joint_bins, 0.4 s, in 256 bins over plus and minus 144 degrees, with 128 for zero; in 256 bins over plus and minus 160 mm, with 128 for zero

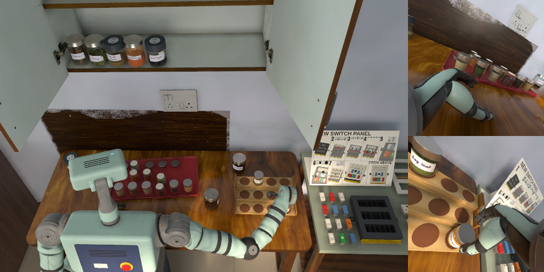R joints 2 60 41 75 78 -81 19, 384 -725 813, -1 0 -100, 86 -50 -1, 58, tips 13 4 104, 18 75 105, 3 74 105. L joints -20 11 -15 128 62 -34 34, 347 84 748, 24 -91 -34, -97 -26 0, 66, tips 13 0 104, 18 -78 106, 3 -78 105. Torso joints 166. Base. Camera -560 -408 2267, 68 5 -73, 4 -100 -4

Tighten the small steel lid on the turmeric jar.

130 128 124 134 114 116 167 184 128 128 128 128 128 128 128 128 128 128 128 128 128 128 128 128 208 128 128 128 128 128 128 128 128 128 128 128 128 128
